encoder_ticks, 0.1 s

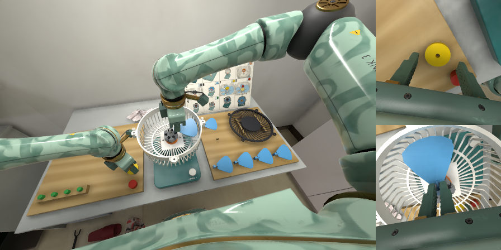R joints 112 18 -109 107 125 -87 22, 414 -38 999, 0 0 -100, -100 3 0, 8. L joints 84 45 -109 119 92 -84 56, 373 183 843, 0 0 -100, -74 -67 0, 66. Torso joints 338. Base. Camera 139 -16 1367, 59 -13 -79, -22 -98 0
3317,2252,813,3261,3474,1060,2297,8,3008,2558,808,3400,3093,1095,2685,66,338,0,0,2048

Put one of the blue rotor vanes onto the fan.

3304,2251,808,3259,3456,1068,2297,0,3009,2558,808,3401,3093,1095,2685,66,338,0,0,2048
